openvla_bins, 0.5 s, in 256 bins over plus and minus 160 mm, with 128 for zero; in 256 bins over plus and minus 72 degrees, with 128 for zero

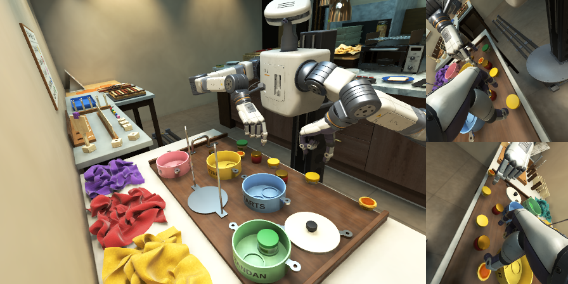R 162 -12 855, 10 89 44, 39 37 -84, 49, tips 17 5 120, 14 94 122, 6 43 74, -10 40 66, -21 39 59. L 318 37 701, 10 90 43, 54 32 -78, 35, tips 15 -12 124, 15 -82 126, 6 -43 74, -10 -40 66, -22 -39 59. Base. Camera 488, -10 -90 -43

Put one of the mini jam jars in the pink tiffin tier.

128 128 128 128 128 128 189 126 124 128 128 132 128 128 128 128 128 128 128 128 128 128 128 128 128 128 128 128 95 128 128 128 128 128 128 128 128 128 128 128 128 128 128 128 128 128 128
